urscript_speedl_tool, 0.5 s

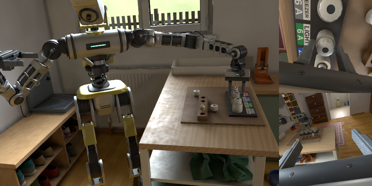R -460 211 1018, 99 7 -11, -11 1 -99, 110. L 443 515 1223, -1 100 0, -94 0 35, 47. Base. Camera 599, -3 36 93, 100 9 0

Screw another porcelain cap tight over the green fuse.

speedl(in_tool([0.000, 0.000, 0.000, 0.00, 0.00, 0.00]), a=5) # right
rq_move(0) # right
speedl(in_tool([0.000, 0.000, -0.001, 0.01, 0.00, -2.05]), a=5) # left
rq_move(147) # left
set_base([0.000, 0.000, 0.000])
